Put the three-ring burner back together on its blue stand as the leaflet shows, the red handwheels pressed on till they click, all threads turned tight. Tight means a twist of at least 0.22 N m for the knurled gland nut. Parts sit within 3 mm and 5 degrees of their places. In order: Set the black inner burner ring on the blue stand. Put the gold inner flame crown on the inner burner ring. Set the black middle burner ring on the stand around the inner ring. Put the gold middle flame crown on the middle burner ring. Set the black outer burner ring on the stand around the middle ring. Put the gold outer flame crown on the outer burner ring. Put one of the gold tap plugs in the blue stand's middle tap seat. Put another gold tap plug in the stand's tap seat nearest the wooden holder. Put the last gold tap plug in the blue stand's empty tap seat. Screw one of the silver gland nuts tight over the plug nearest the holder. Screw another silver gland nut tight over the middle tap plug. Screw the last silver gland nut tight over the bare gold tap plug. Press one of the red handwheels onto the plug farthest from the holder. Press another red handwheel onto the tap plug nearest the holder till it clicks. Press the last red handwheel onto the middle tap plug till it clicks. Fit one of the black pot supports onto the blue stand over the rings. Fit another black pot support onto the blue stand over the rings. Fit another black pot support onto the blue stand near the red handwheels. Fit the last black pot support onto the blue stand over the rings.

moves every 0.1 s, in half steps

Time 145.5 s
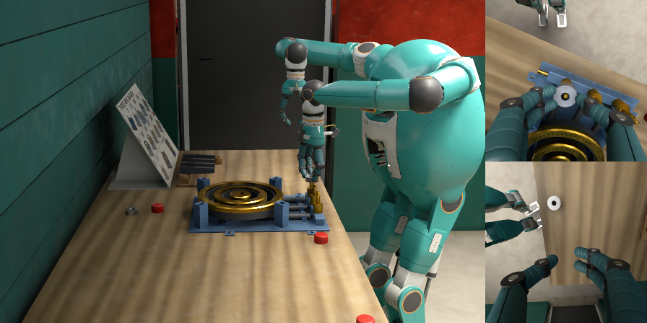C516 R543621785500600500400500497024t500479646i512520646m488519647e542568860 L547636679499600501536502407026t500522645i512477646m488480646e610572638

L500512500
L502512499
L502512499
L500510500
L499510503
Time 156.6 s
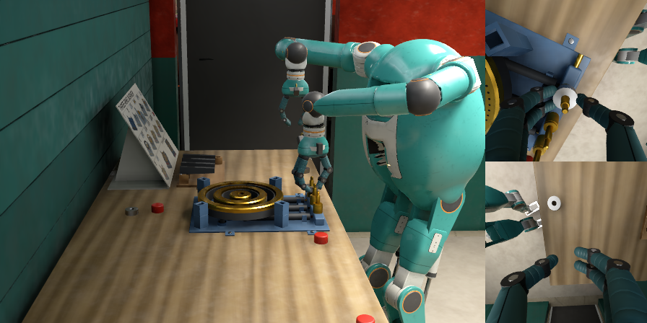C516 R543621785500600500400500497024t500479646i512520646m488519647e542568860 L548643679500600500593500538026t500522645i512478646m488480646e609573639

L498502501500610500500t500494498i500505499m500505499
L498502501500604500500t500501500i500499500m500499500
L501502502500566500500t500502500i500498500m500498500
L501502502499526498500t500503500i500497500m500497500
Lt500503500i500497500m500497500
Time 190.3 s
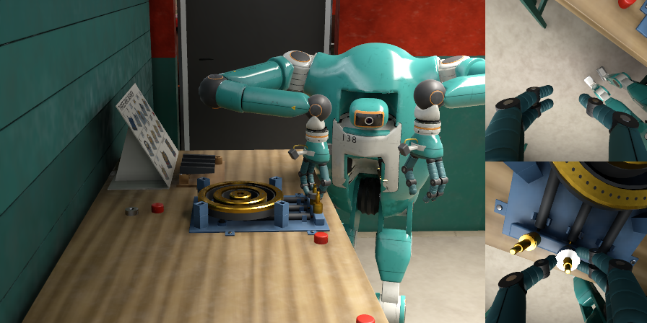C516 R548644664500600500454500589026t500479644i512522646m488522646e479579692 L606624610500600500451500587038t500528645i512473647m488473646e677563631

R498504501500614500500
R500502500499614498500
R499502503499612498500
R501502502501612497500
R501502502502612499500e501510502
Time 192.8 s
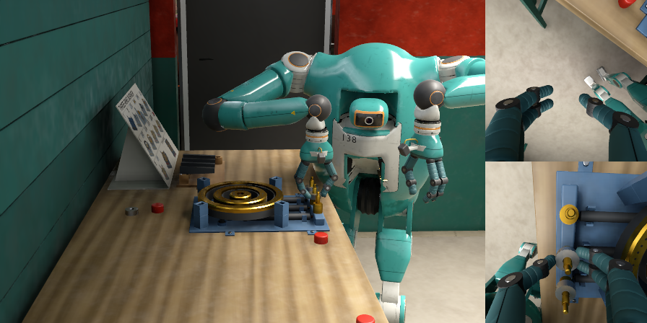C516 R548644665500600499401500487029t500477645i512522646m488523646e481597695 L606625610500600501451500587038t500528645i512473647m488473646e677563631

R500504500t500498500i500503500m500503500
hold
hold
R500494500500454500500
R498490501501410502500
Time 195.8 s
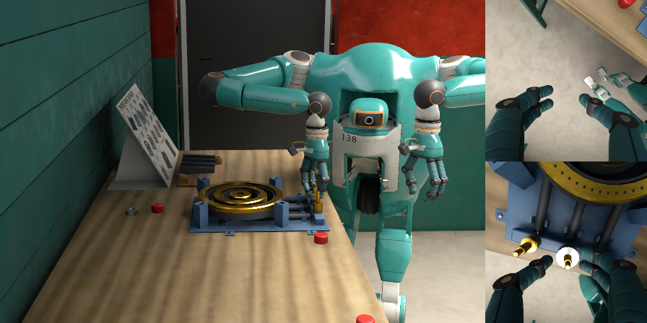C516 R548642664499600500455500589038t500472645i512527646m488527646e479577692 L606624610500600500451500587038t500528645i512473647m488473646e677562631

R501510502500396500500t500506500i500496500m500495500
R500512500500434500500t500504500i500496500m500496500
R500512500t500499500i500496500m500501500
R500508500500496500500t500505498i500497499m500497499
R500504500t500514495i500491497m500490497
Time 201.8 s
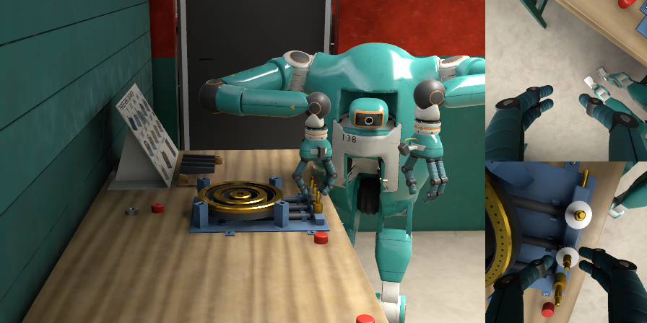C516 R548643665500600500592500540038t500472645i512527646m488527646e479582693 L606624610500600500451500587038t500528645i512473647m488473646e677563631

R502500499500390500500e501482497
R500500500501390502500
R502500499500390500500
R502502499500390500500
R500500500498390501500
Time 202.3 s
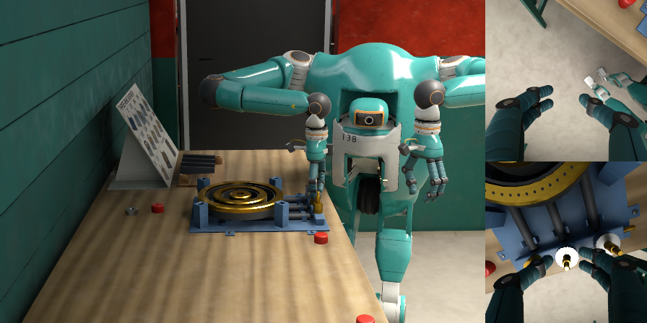C516 R548643664500600500514500599038t500472645i512527646m488527646e479579692 L606624610500600500451500587038t500528645i512473647m488473646e677563631

R500498500498390501500
R502500499501390502500t500504500i500497500m500496500
R501506502501390502500
R501510502500398500500t500504500i500496500m500496500
R500510500500436500500t500504500i500496500m500496500
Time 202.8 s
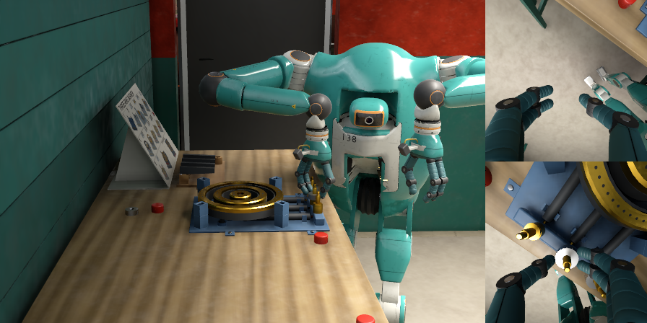C516 R548643665500600500431500572032t500475645i512524646m488524646e479577692 L606624610500600500451500587038t500528645i512473647m488473646e677563631

R500510500500476500500t500499500m500496500
R500508500i500496500m500501500
R500504500500500500500t500508498i500496499m500495499
Rt500518494i500489497m500488496
Rt500518494i500488496m500487496
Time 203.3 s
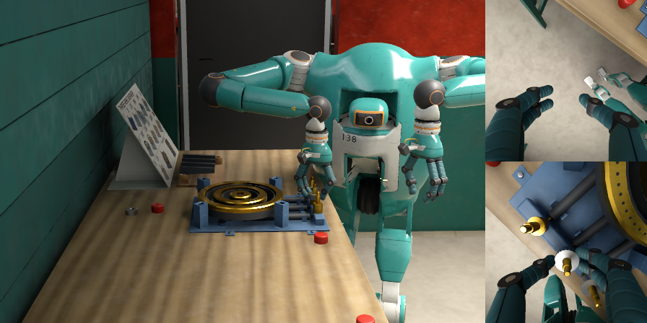C516 R548645665500600500418500557028t500477645i512522646m488522646e479578692 L606624610500600500451500587038t500528645i512473647m488473646e677563631

R500500500500506500500t500515494
R500500500500542500500t500516494i500488496m500487496
R499500498500580500500
R499500498499600498500
R498500501499602498500
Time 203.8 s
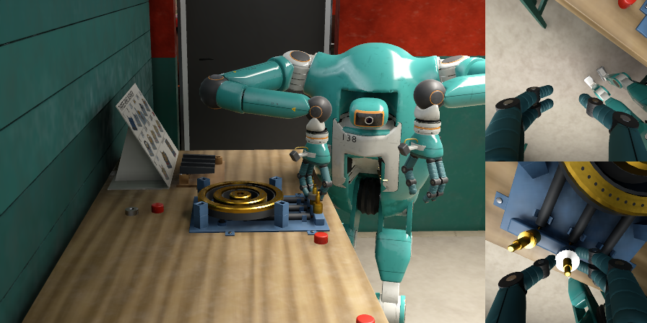C516 R548645664500600500454500589026t500478645i512521646m488522646e479579692 L606624610500600500451500587038t500528645i512473647m488473646e677562631

R498500501500602500500
R500500500500604500500e500506500
R500500500499604498500
R498500501499604498500
R500500500500602500500
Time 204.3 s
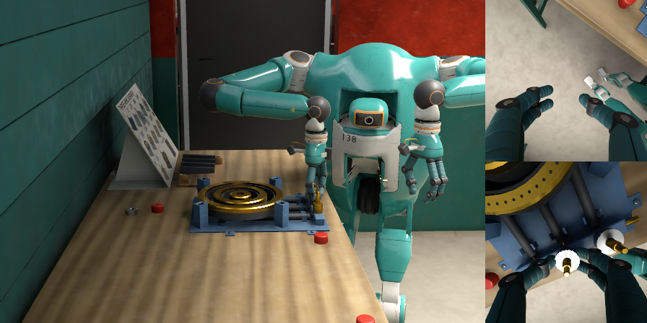C516 R548645664500600500537500593026t500478645i512521646m488522646e479582693 L606624610500600500451500587038t500528645i512473647m488473646e677563631

R500500500500602500500
R500500500499604498500
R500500500499604498500t500517494i500487496m500486496
R500500500500604500500t500519493i500485496m500484495
R500500500500604500500t500516494i500488496m500487496e501508502
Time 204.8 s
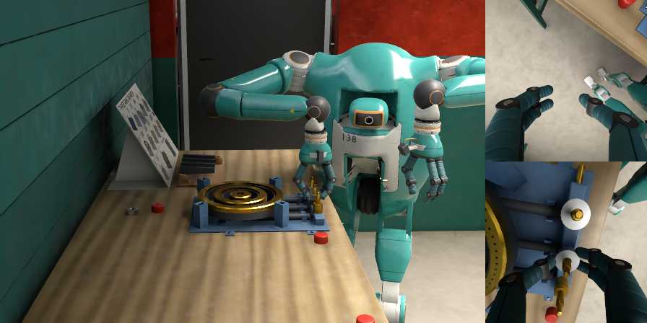C516 R548645665500600500597500524026t500478645i512521646m488521646e479586694 L606624610500600500451500587038t500528645i512473647m488473646e677563631

R500500500500602500500
R500500500499602498500t500517494i500487496m500487496
R500500500499604498500
R500500500500604500500t500518493m500486495
R500500500500604500500t500519493i500486495m500485495
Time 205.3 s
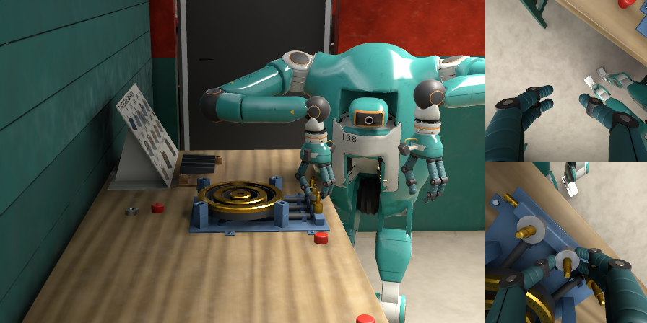C516 R548645665500600500570500428026t500478645i512521646m488521646e479590695 L606624610500600500451500587038t500528645i512473647m488473646e677562631

R500500500500598500500t500520492i500485495m500484494
R499500498499576498500t500521491i500484494m500483494
R499500498499552498500
R499500498500540500500t500522491i500483494m500482494e499500498
R499500498500538500500
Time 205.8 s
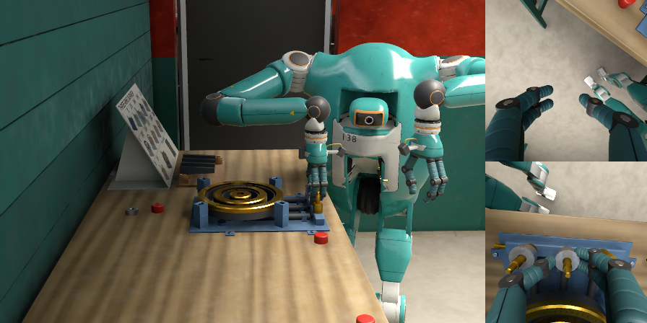C516 R548645665500600500513500401026t500478645i512521646m488521646e480593695 L606624610500600500451500587038t500528645i512473647m488473646e677563631

R499500498500538500500
R499500498500538500500
R499500498500538500500
R499500498500538500500
R497500499500538500500
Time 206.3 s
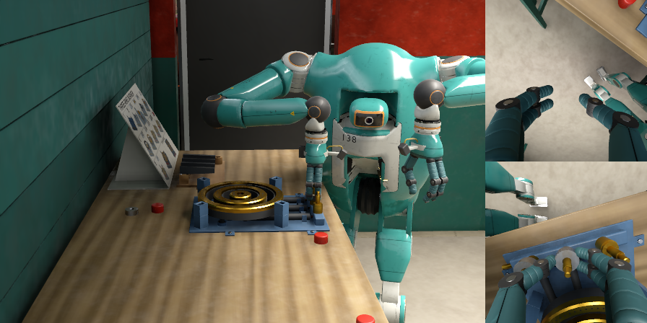C516 R548645665500600500478500402026t500478645i512521646m488521646e480594695 L606624610500600500451500587038t500528645i512473647m488473646e677563631

R498500501500538500500
R500500500500538500500
R499500498500538500500
R497500499500538500500
R497500499500536500500
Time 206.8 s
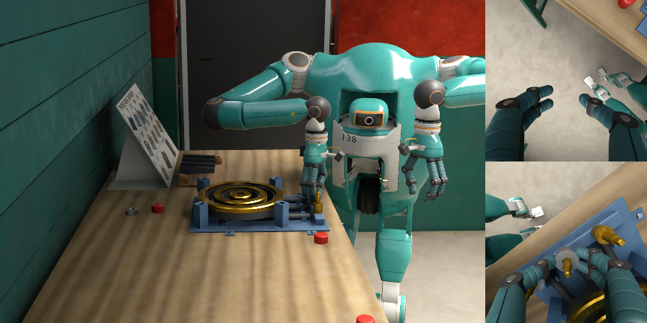C516 R548645665500600500446500416026t500478645i512520646m488521646e480596696 L606624610500600500451500587038t500528645i512473647m488473646e677563631

R497500499500528500500
R497500499500520500500
R500500500500496500500
hold
hold
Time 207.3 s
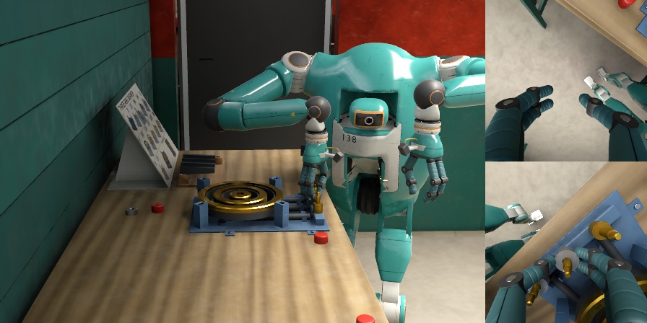C516 R548645665500600500440500420026t500478645i512520646m488521646e481597696 L606624610500600500451500587038t500528645i512473647m488473646e677563631

R500500500500500500500
hold
Rt500515495i500489497m500488496
Rt500504499i500497499m500497499
Rt500499500i500501500m500501500
Rt500498500i500502500m500502500
Rt500497500i500503500m500503500
Rt500497500i500503500m500503500
Ri500503500
R500498500m500502500
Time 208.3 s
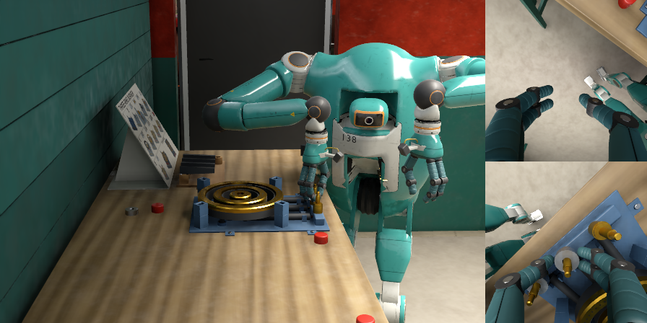C516 R548645665500600500440500420035t500473645i512525646m488525647e481597696 L606624610500600500451500587038t500528645i512473647m488473646e677563631

R500494500t500499500i500502500m500502500
R498484501500496500500t500494500i500506500m500506500
R497464499500492500500t500492500i500508500m500508500e493466492
R491448500500486500500e486438491
R475442500500478500500e477436508
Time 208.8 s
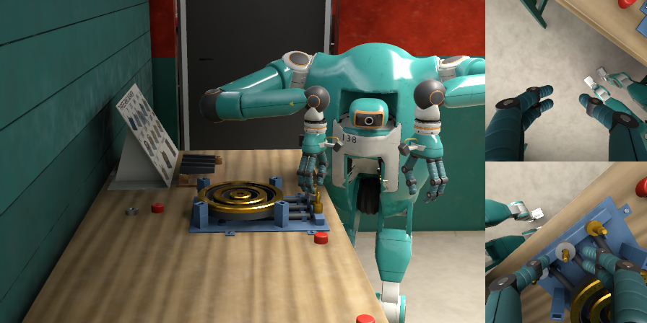C516 R547637665500600500446500416050t500466645i512533646m488533647e479590694 L606624610500600500451500587038t500528645i512473647m488473646e677563631

R453448501500470500500
R425466500500466500500
R402486500501466502500
R391496500501466502500
R391498500500464500500
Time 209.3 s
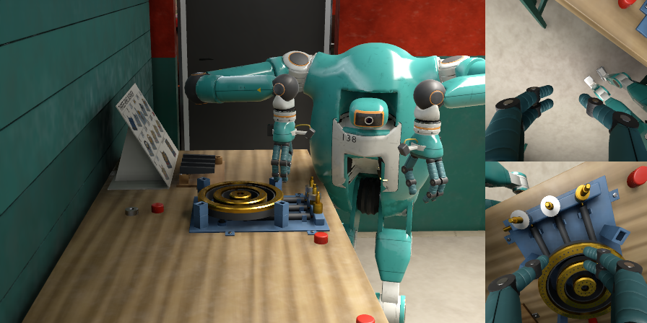C516 R524631665500600500474500403052t500465645i512534646m488534647e467580710 L606624610500600500451500587038t500528645i512473647m488473646e677563631

R389500501500464500500
R389500501501464502500
R388500499499464503500
R389502501501464502500
R389500501501464502500
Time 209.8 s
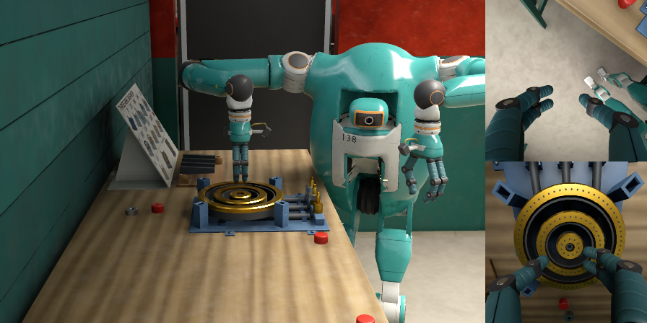C516 R494631665501600500507500400052t500465645i512534646m488534647e460573730 L606624610500600500451500587038t500528645i512473647m488473646e677563631

R391500500500464500500
R391504500498464501500
R391508500499464503500
R394512501501464502500
R394518501501464502500
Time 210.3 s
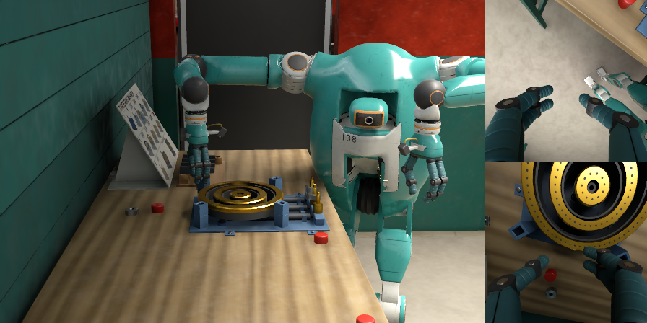C516 R468632665501600500535500406052t500465645i512534646m488534647e459570739 L606624610500600500451500587038t500528645i512473647m488473646e677563631

R394524501501464502500
R394528501501464502500
R394528501500464500500
R395528500498464501500
R398528501499466503500
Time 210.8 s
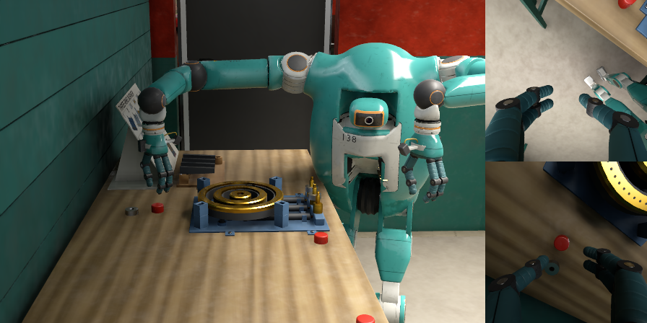C516 R439639665501600500563499423052t500465645i512534646m488534647e460575737 L606624610500600500451500587038t500528645i512473647m488473646e677563631

R407528500499468503500
R425526500501474502500
R447522499501482502500
R472514499501490502500
R491508500
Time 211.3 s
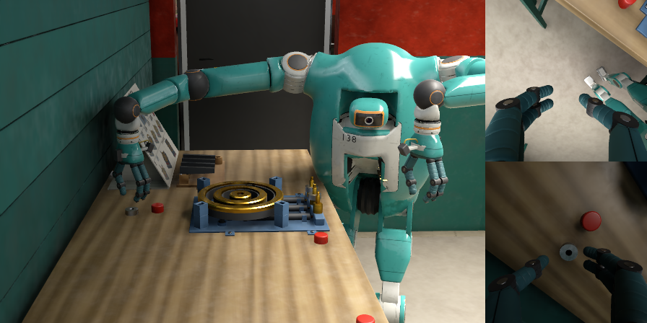C516 R421645665500600500578500437052t500465645i512534646m488534647e461580728 L606624610500600500451500587038t500528645i512473647m488473646e677563631

R498504501
hold
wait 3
R499502498
R500506496
R502514492
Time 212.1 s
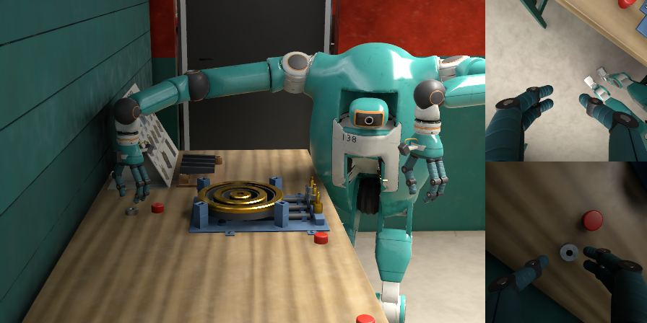C516 R421646665500600500578500437052t500465645i512534646m488534647e462581727 L606624610500600500451500587038t500528645i512473647m488473646e677563631

R503520489498498501500
R501526490
R500530496t500504500i500496500m500496500
R501532497t500512500i500488500m500488500
R499526498m500488500
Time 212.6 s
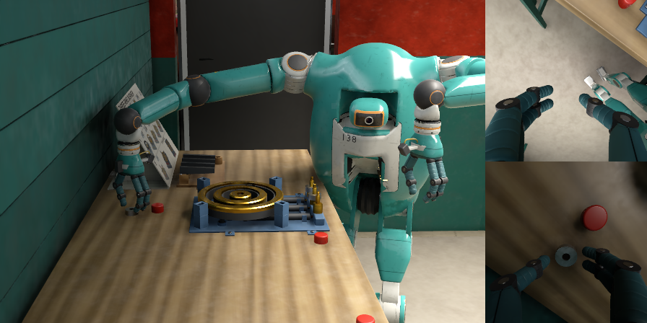C516 R422653663500600500578500438044t500469645i512530646m488530647e462584725 L606624610500600500451500587038t500528645i512473647m488473646e677563631

R500518500t500512500i500489500m500488500
R500510500t500502500i500499500m500498500
Rt500508497i500495498m500495498
Rt500516493i500489496m500489496
Rt500521491i500485495m500486495
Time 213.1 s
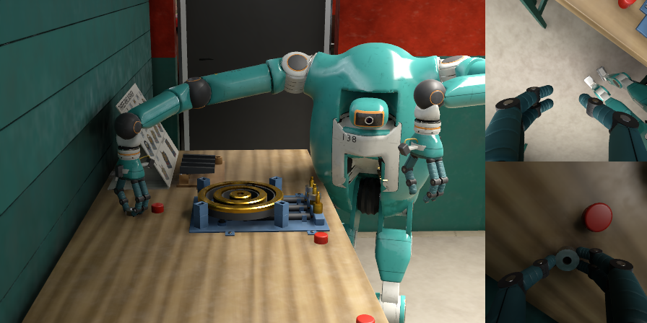C516 R422655663500600500578500438028t500477645i512523646m488522646e463586725 L606624610500600500451500587038t500528645i512473647m488473646e677563631

Rt500519492m500486495
Rt500521492i500482494m500483494
hold
hold
R500496500
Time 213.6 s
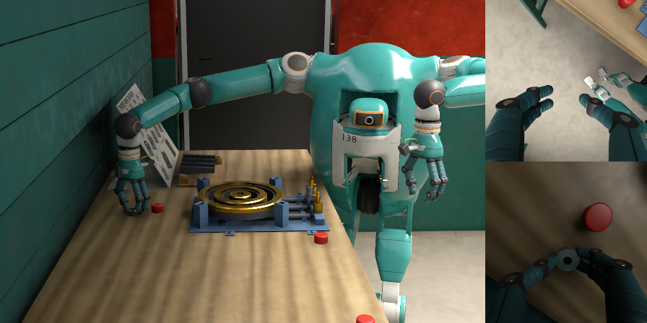C516 R422656663500600500578500438026t500479644i512522646m488521646e463586725 L606624610500600500451500587038t500528645i512473647m488473646e677563631

R504490500
R517478498500496500500
R532466496500488500500
R556454495500480500500
R577450490500474500500e489464533
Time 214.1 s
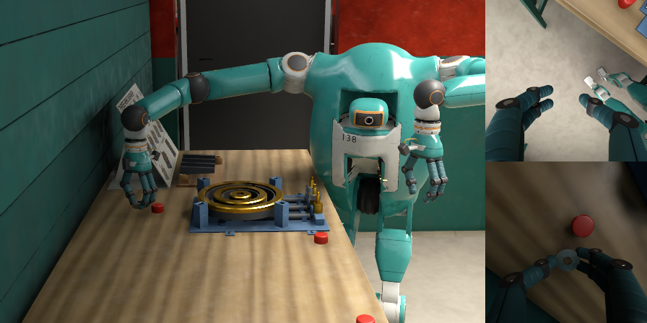C516 R429649662499600500583500444026t500479644i512522646m488521646e461582729 L606624610500600500451500587038t500528645i512473647m488473646e677562631

R590450490499470498500e492464527
R596450489499468498500
R598448488499466498500
R601456489502466499500
R600454487502466499500
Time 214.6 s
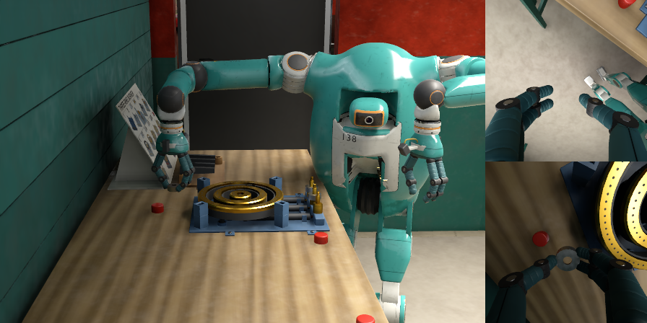C516 R454636659500600499596500471026t500479644i512522646m488521646e460574734 L606624610500600501451500587038t500528645i512473647m488473646e677563631

R597452486500466500500
R601462489499468498500
R604474487499468498500
R607486488502466499500
R607492488502466499500e510508456
